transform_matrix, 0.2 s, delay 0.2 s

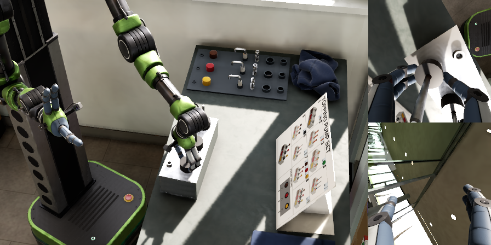R 491 -376 628, 68 -24 69, -65 24 72, 126, tips 0 -75 146, 12 74 147, -12 74 147. L 596 3 138, 12 -4 -99, -93 34 -13, 46, tips 0 32 145, 12 -32 146, -12 -31 146. Base. Camera 1275 -983 1551, -40 58 -71, 84 55 -3
right matrix: 0.340 -0.652 0.678 0.491 0.940 0.238 -0.243 -0.376 -0.003 0.720 0.694 0.628; gripper: 0.126; thumb: 0.000 -0.075 0.146; index: 0.012 0.074 0.147; middle: -0.012 0.074 0.147
left matrix: -0.339 -0.933 0.123 0.596 -0.941 0.336 -0.044 0.003 -0.001 -0.131 -0.991 0.138; gripper: 0.046; thumb: 0.000 0.032 0.145; index: 0.012 -0.032 0.146; middle: -0.012 -0.031 0.146
base: 0.000 0.000 0.000

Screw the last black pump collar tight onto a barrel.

right matrix: 0.340 -0.652 0.678 0.491 0.940 0.239 -0.242 -0.375 -0.004 0.720 0.694 0.628
left matrix: -0.991 -0.136 0.016 0.596 -0.137 0.983 -0.120 0.004 0.000 -0.121 -0.993 0.138; gripper: 0.031; thumb: 0.000 0.015 0.140; index: 0.012 -0.019 0.144; middle: -0.012 -0.020 0.144
